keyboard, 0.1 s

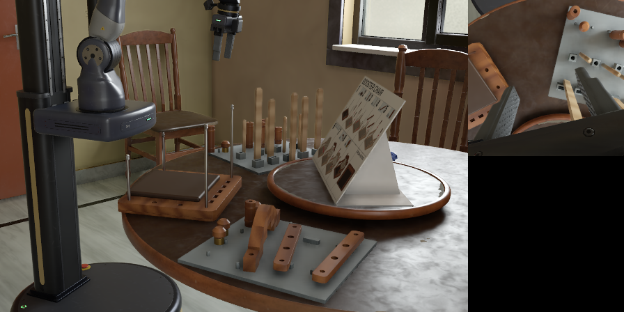R -34 192 1808, -14 99 6, 43 0 90, 66. Base. Camera 535, 0 27 96, 100 -1 0

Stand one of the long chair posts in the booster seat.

> a5 f16 w17 i1 j2 x25
